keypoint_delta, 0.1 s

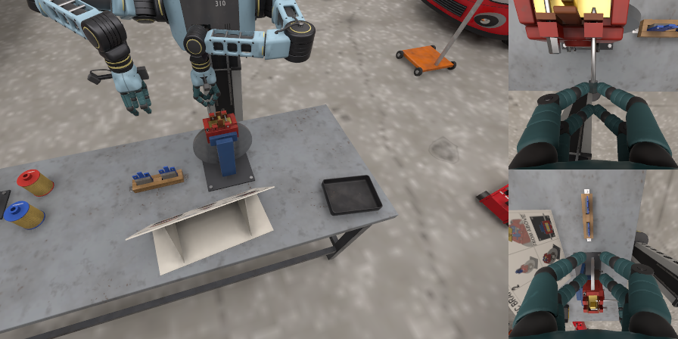R -335 507 564, 0 100 0, -26 0 97, 18, tips 19 -17 131, 19 17 131, -19 17 131, -19 -17 131. L -170 613 724, 0 100 -1, -96 0 -27, 6, tips 19 11 130, 19 -11 131, -19 -5 130, -19 6 130. Base. Camera 883, 1 83 56, 100 -1 0

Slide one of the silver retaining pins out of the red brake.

R500500500499500504501500496t500500499i500500500m500500500r500500500 L494505519511499490499499487t500492496i500512494m500512494r500489494 B500500500
